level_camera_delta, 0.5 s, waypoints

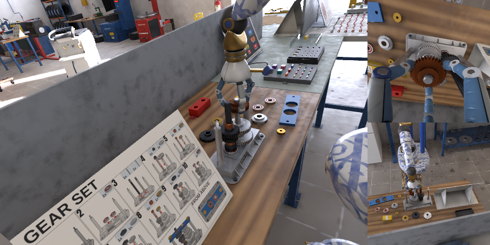R 114 368 639, 0 100 0, -83 0 -56, 64, tips 0 -40 146, 33 20 146, -35 21 146. Base. Camera 555, -9 54 84, 99 17 0

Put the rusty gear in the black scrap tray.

R464420475500500500485t500523493i473484489m528483489
